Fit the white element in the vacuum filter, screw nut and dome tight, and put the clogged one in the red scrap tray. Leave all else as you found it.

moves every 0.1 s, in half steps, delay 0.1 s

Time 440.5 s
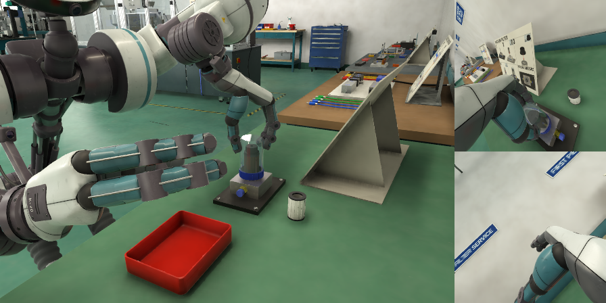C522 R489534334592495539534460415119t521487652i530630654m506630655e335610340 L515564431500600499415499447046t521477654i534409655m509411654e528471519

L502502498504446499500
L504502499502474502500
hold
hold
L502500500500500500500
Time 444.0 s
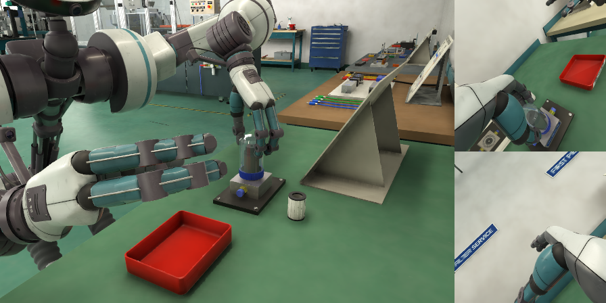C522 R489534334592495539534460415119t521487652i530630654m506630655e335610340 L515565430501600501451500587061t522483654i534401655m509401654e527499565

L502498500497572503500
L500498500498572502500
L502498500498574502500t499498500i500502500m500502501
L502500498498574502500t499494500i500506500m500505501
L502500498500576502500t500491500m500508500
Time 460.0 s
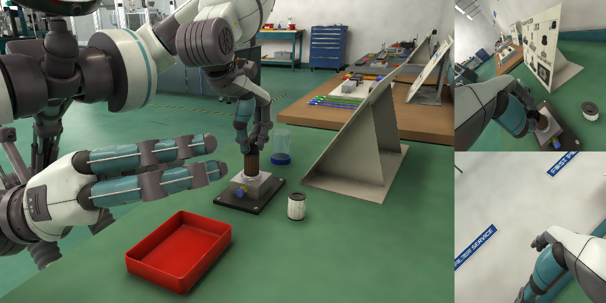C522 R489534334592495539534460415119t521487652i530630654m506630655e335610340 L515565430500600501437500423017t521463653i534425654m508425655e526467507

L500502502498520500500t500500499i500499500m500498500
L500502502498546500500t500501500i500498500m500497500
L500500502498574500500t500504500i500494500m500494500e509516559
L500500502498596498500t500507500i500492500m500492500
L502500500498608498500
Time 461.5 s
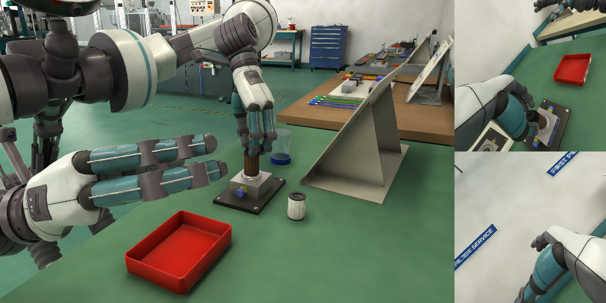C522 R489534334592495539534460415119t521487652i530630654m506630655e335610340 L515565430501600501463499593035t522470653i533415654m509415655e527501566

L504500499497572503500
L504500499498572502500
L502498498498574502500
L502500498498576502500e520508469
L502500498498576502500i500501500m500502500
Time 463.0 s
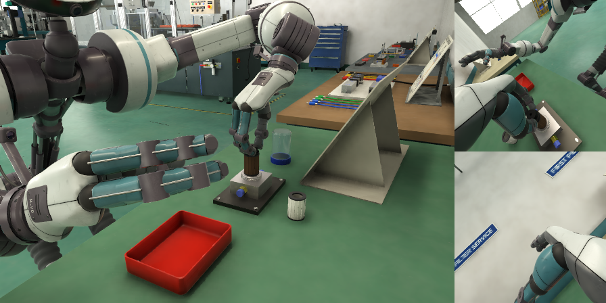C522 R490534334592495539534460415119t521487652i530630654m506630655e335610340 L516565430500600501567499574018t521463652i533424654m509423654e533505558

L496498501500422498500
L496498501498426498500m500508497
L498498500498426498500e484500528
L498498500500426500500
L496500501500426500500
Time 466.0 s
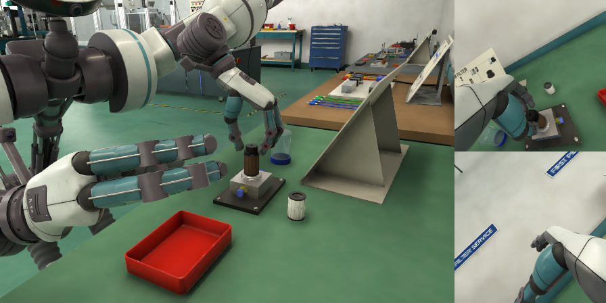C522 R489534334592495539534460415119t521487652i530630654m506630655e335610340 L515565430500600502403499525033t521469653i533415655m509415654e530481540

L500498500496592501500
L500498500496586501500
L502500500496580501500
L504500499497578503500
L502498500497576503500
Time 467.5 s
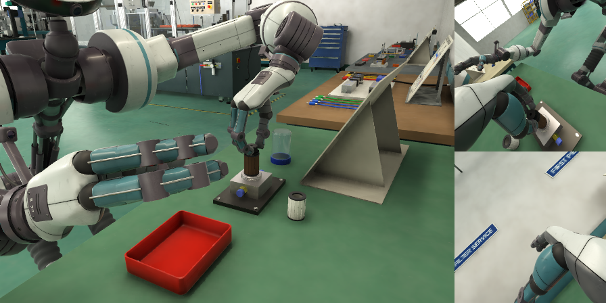C522 R490534334592495539534460415119t521487652i530630654m506630655e335610340 L516565430501600499575500566024t521464653i533420655m509419654e534506556

L500500500502518502500t500501500i500501500m500499500
Lt500497499i500502499m500500499
Lt501491497i499504498m500503498
Lt501486496i499507498m500506498
L500498500500498500500
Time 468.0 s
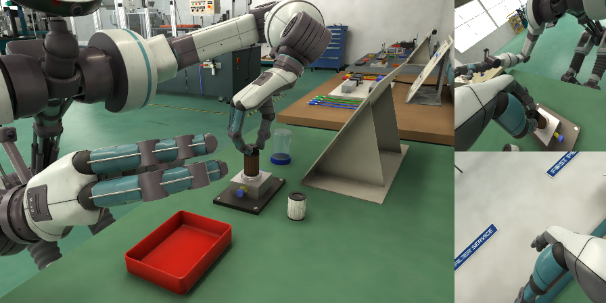C522 R489534334592495539534460415119t521487652i530630654m506630655e335610340 L516565430500600500586500551019t521462653i533423654m509423653e536504550

L498498500500484500500t501490498
L498498500500466500500t501492499i500504499m499503499
L500498500500442498500t501492498
L498500500500422500500
L498500500500416500500t502490497i499505498e472514568
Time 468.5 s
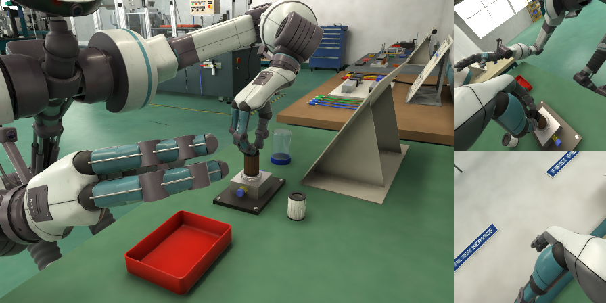C522 R490534334592495539534460415119t521487652i530630654m506630655e335610340 L516565430500600501567499574016t521461653i534424654m508425653e534505556

L498498500500420500500t502489497i499506498m500502499
L498500500500424498500t503487497
L498500500498426498500
L496500501498426498500t503486496i498507498m500503499
L498500498500426498500e493486506
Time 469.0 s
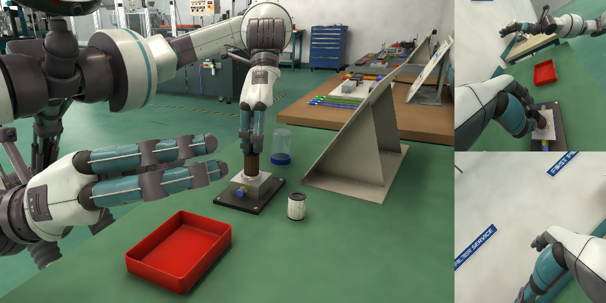C522 R489534334592495539534460415119t521487652i530630654m506630655e335610340 L516565430499600500504500600016t520461653i534424654m508426652e527506568

L498500498502426498500
L498500498502424498500t504487497
L498500498500424498500e506454460
L498502498502420498500e516452441
L500502498502414500500e525456419
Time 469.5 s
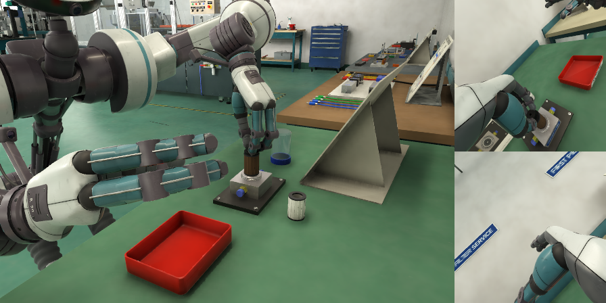C522 R489534334592495539534460415119t521487652i530630654m506630655e335610340 L515565430499600500441500581015t520461653i533424654m508426652e527499566

L500502498502410498500
L500502498503404497500e516418376
L498502498503400497500
L500502498506394499500
L500502498506390499500e494428350
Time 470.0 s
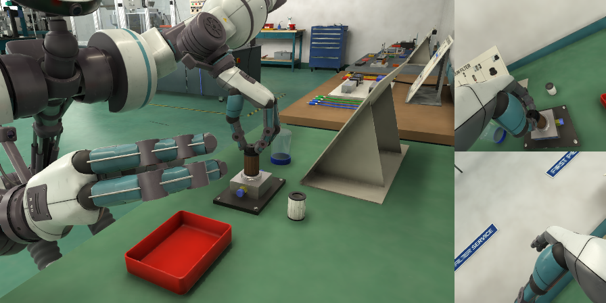C522 R489534334592495539534460415119t521487652i530630654m506630655e335610340 L515565431499600498401499511015t520461653i533424654m508426652e531483541

L500502498506386499500
L502502500506386499500t504488497i499507498m500502500
L502502500506406499500t502494499i500503499m500501500e493478411
L502502500504436499500t500499500i500499500m500499500
L502502502504466501500t500501500
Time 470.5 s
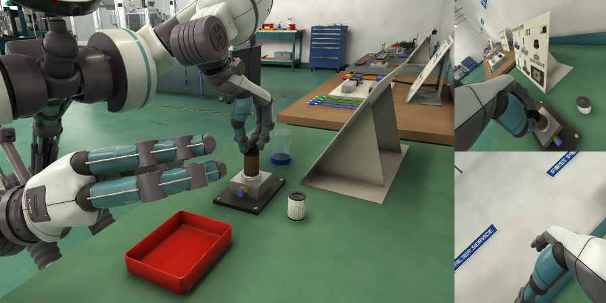C522 R489534333592495539534460415119t521487652i530630654m506630655e335610340 L515564430500600499426499433016t520461653i533424654m508426653e528470512

L502502502502490502500i500499500m500499500
L500504500502520502500i500498500m500499500
L500502500502548500500t501500499i500497500m500497500e506508529
L500502502500576500500t501505499i500494500m500493500
L502502502500598500500t501507500i500494500m500490501
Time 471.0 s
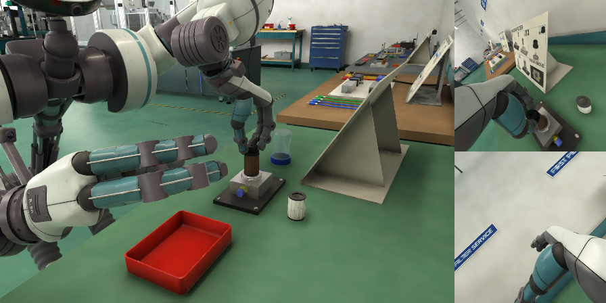C522 R489534334592495539534460415119t521487652i530630654m506630655e335610340 L515565430500600500422500438021t520464653i533420654m508424652e529470511

L500500502498610500500t501505501m501492502e510542610
L500498502498612500500m501497502
L500500502496608501500
L500500500496606501500t500499500e503592645
L500500500496600501500
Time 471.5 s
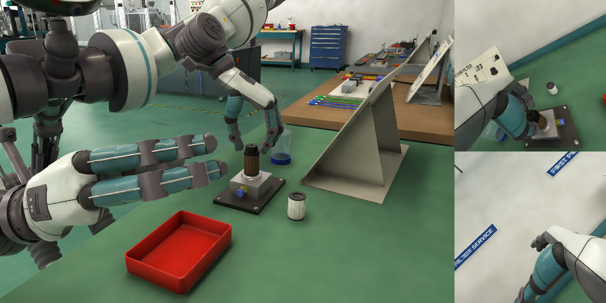C522 R489534334592495539534460415119t521487652i530630654m506630655e335610340 L515565430500600501404499527034t521470653i533415654m509415655e531481538

L502498500496596501500
L502498500496590501500
L502498500496584501500
L502500500497580503500m500499500
L502500500497578503500
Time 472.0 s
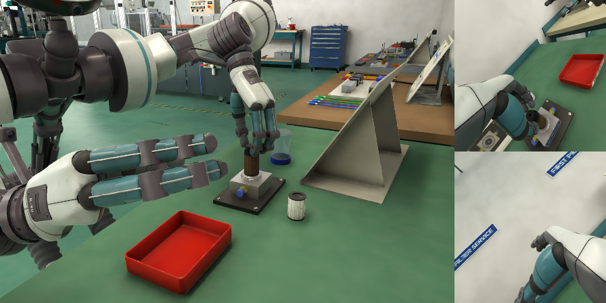C522 R489534334592495539534460415119t521487652i530630654m506630655e335610340 L515565430501600501452500588033t521469653i533415654m509415655e528501564

L502500500497576503500
L502500500498576502500
L502500500498576502500
L502500498498576502500
L502500498498576502500e519504467
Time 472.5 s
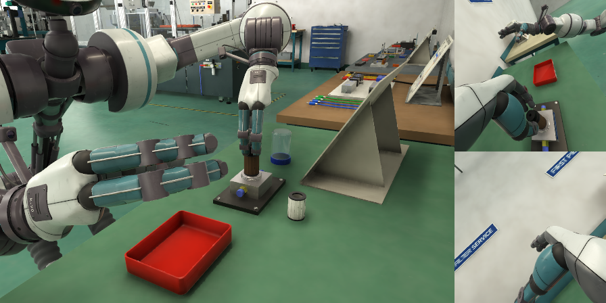C522 R489534334592495539534460415119t521487652i530630654m506630655e335610340 L515565430501600500517500598034t521469653i533415654m509414655e528508569

L502500498500578502500t500497500i500501500m500503500
L502500498500584502500t500494500i500505500m500505500
L502500498500588502500i500508500m500505500
L500500498500572502500t500495500i500504500m500506500
L500500498502544502500t500496500i500504500m500506500
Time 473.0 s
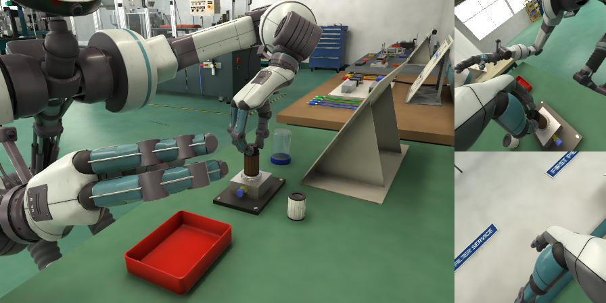C522 R490534334592495539534460415119t521487652i530630654m506630655e335610340 L516565430501600499573500568024t521464653i533420654m509419655e534506557

L500498500502508502500t500499499i500501500m500501499
L498500500502478502500t501493498i500503499m499501498e496508517
L498500502500448502500t501487496i499505498m499503498
L500500502500426500500t502486496i499506498m500505498
L498498502500414500500m500504499
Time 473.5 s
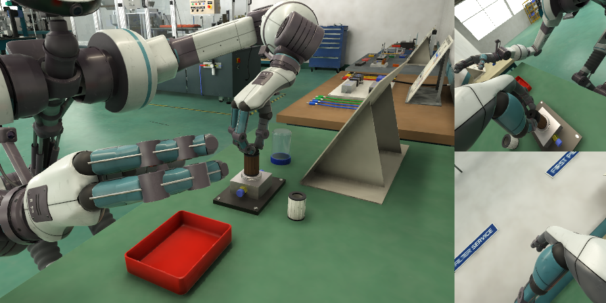C522 R490534334592495539534460415119t521487652i530630654m506630655e335610340 L516565430500600500569500572017t520461652i534423654m508424653e534507555

L496498501500416500500i499507499
L496498501500422500500m500505498e477508546
L496500501500424498500i499506498
L496500501500426498500t504487497
L496500499500426498500
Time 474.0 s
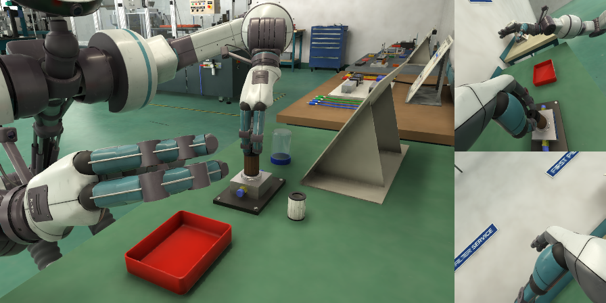C522 R490534334592495539534460415119t521487652i530630654m506630655e335610340 L516565430500600501505499600016t520461652i534424654m509424653e528508568

L496500499500426500500e497476497
L496500499500424500500
L498500498500422498500e508456461
L498502498502420498500e514448444
L498502498502416500500t506487497m499506498
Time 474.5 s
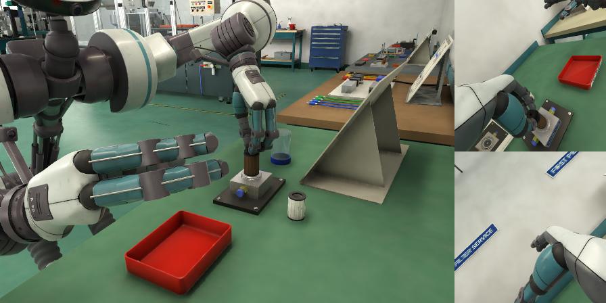C522 R490534334592495539534460415119t521487652i530630654m506630655e335610340 L516565430500600499442500582016t519461653i534424654m509424653e527501566

L498502498502410500500e514420397
L497502497503404497500
L497502497503400497500
L497502497504394499500e499412353
L500502498504390499500
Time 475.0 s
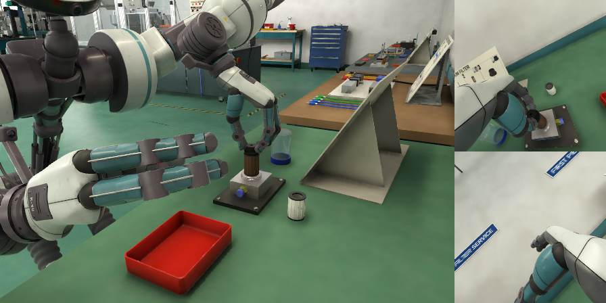C522 R489534334592495539534460415119t521487652i530630654m506630655e335610340 L515565431499600498401500513016t521461653i534423654m508424653e530481541

L500502498506386499500
L500502498506386499500e489460375
L502502498504404499500
L504502499504432499500
L502502500502462500500
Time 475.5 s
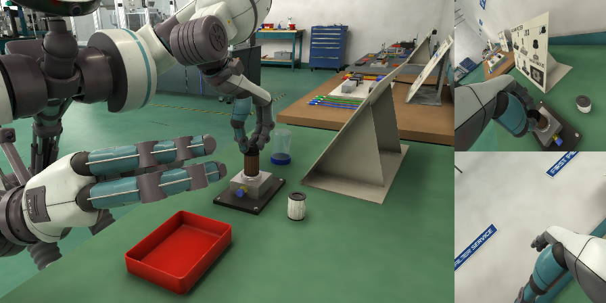C522 R489534333592495539534460415119t521487652i530630654m506630655e335610340 L514564430500600499429499430016t521461653i534423654m508425653e528469512

L502502500502484502500
hold
hold
L500500500500500500500
hold
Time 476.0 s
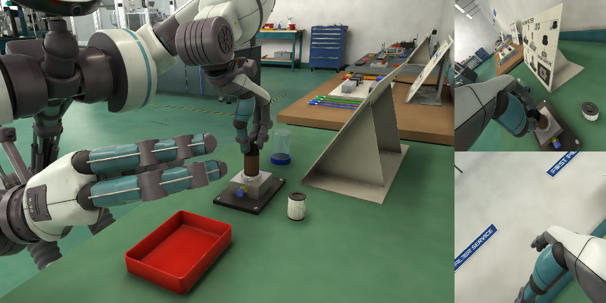C522 R489534334592495539534460415119t521487652i530630654m506630655e335610340 L514564430500600500437500422016t522461653i534423654m508425653e527468508

Lt503487496m501502499
hold
hold
L500500500
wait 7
L502502502500502500500t502491498i499506499
L504502501t501497500i500502500m500501500
L504502501500504500500t500501500i500499500m500499500
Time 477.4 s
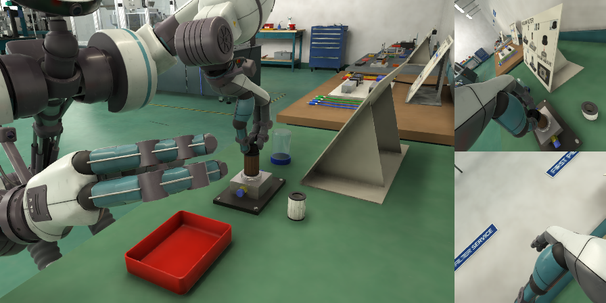C522 R489534334592495539534460415119t521487652i530630654m506630655e335610340 L514564430500600500437500422015t522461653i534422654m509427652e527468508

L504504501500508500500
L502504502500530500500i500498500m500498500
L502502500500556500500t501500499m500498500
L500500500500584500500t501502500i500497500m500495501e511520567
L502500502498602500500t500506500i500494500m500489502
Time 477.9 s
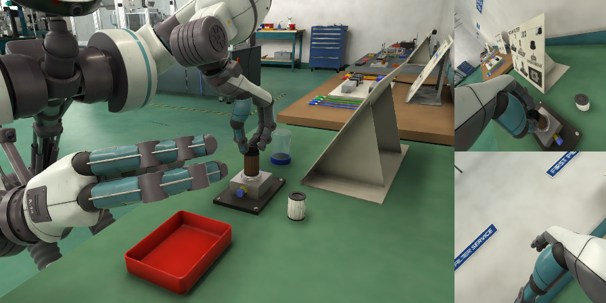C522 R489534334592495539534460415119t521487652i530630654m506630655e335610340 L515565430500600501418500443020t522463653i534420654m509425652e527468511

L502500502496610501500t499506500i500495500m500488502
L502500500496612501500m500489502
L500500500496608499500t500501500m500498501e509582643
L498500500496604499500
L500498500496598501500m500502500
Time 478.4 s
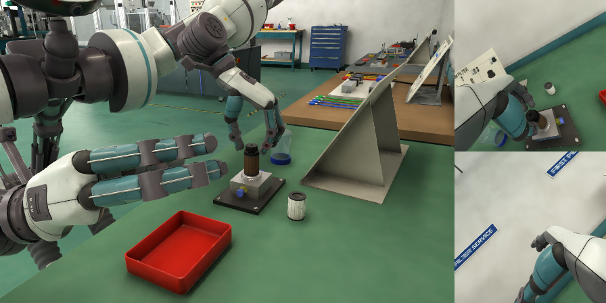C522 R489534334592495539534460415119t521487652i530630654m506630655e335610340 L515565430500600501405500533035t521469653i534415654m509413654e530481540

L502498500496594501500
L502498500496590501500
L502498500497584503500
L502498498497578503500
L502498498497576503500
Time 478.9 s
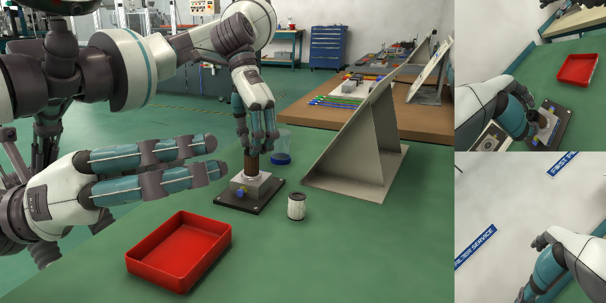C522 R489534334592495539534460415119t521487652i530630654m506630655e335610340 L515565430501600502457499590034t521469653i534415654m509414654e528500565

L500498498497576503500
L502498498497574503500
L502498498497574503500e512520487
L502500498498576502500
L502500498498576502500
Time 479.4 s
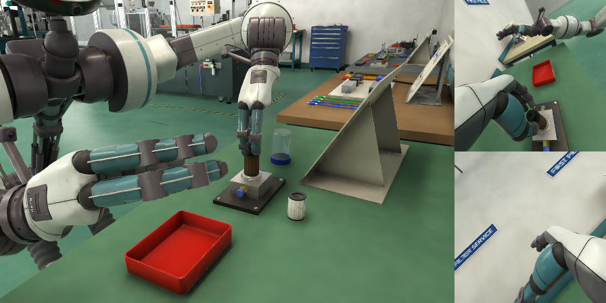C522 R489534334592495539534460415119t521487652i530630654m506630655e335610340 L515565430501600500515500599034t521469653i534415654m509414654e528507568

L502498498500580502500t500498500i500503500m500503500
L500498498500586502500t500494500i500506500m500507500
L499500496500586502500t500491500i500506500m500506500
L499500496500564502500t500497500i500504500m500505500
L500500498500532502500t500497500i500505500m500505500
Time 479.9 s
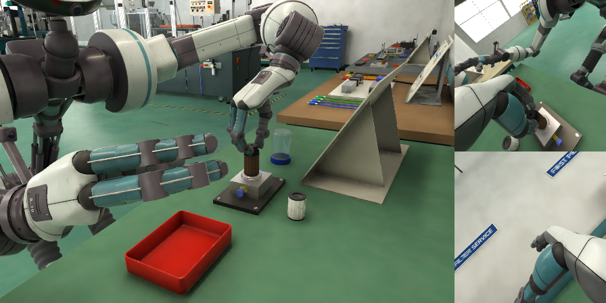C522 R490534334592495539534460415119t521487652i530630654m506630655e335610340 L515565430501600499580500560022t522463653i534421654m509421654e534505555

L500498500502498502500t500499500i499500500m500501500
L500498502502470500500t500493498i499502499m500501499
L498498500502440500500t501491497i499503498m500502498e481512553
L498500502500420500500
L498498502498416500500t502491498i500504499m500503499
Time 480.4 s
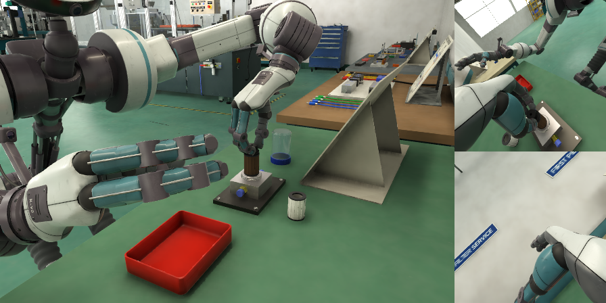C522 R490534334592495539534460415119t521487652i530630654m506630655e335610340 L516565430500600501566499575018t521462652i533423654m509424653e534505556

L498498500498420498500t502490498i499505499
L496498501500424498500t502489497m500505498
L496498499500426500500e484500528
L498500498500428500500t503487497i499506499m500506498
L498500500500428498500
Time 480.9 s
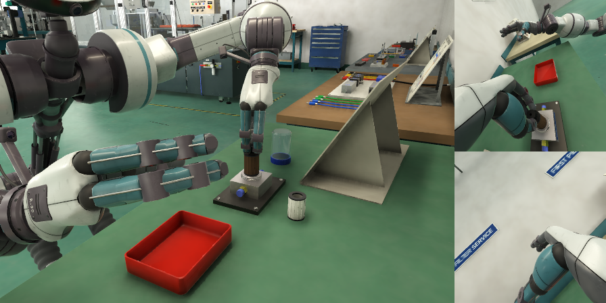C522 R490534334592495539534460415119t521487652i530630654m506630655e335610340 L516565430499600501502499600017t520461652i533424654m509424654e527506568

L498500500500426498500
L498500498500424498500
L498502498502422500500e511458457
L498502498502418500500
L498502498502414500500e514428415
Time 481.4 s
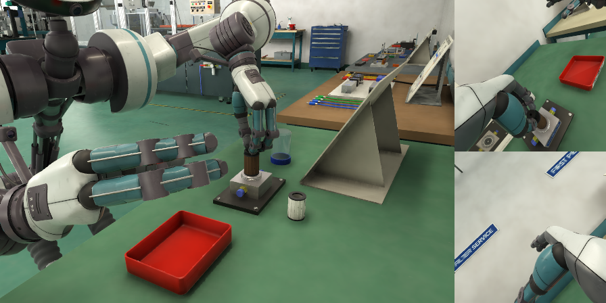C522 R489534334592495539534460415119t521487652i530630654m506630655e335610340 L516565430499600500440500580017t520461653i533424654m509424654e527499565

L496502499503410497500
L498502498503404497500
L498502498504398499500e500406359
L498502498504392499500
L498504498504388499500t505487496m499507497
